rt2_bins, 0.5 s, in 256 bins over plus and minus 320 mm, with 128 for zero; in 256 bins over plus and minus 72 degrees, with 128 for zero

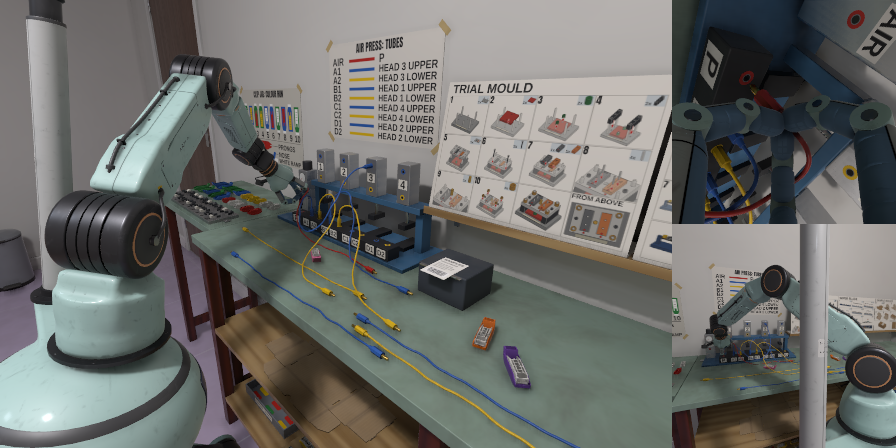R 581 417 101, 70 0 -71, 71 -5 70, 0, tips 0 -8 130, 8 2 133, -8 3 133. Base. Camera -111 -610 438, 60 73 -34, 77 -64 -2

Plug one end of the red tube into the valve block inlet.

0 128 128 126 128 128 128 255 128 128 128 128 128 128 128 128 128 128 128 128
